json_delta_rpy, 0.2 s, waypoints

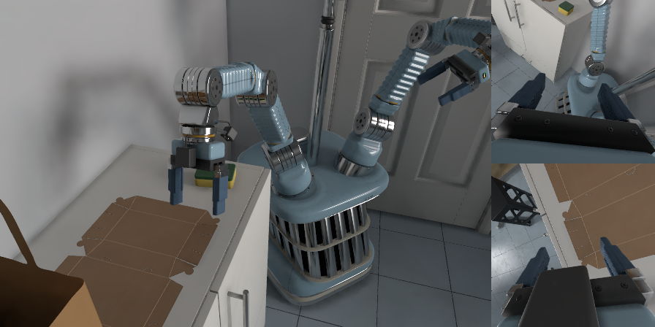R 406 -633 98, 34 -23 -91, -82 -54 -17, 94. L 350 68 165, -31 -78 -54, -95 28 13, 94. Camera 950 -808 593, -72 38 -58, 47 88 -1

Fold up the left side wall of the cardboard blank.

{"right": {"position": {"x": 6.5, "y": -14.0, "z": -7.4}, "rotation": {"roll": -8.4, "pitch": 0.4, "yaw": 6.5}}, "left": {"position": {"x": 0.3, "y": 0.1, "z": -0.2}, "rotation": {"roll": 0.0, "pitch": -0.1, "yaw": 0.0}}}
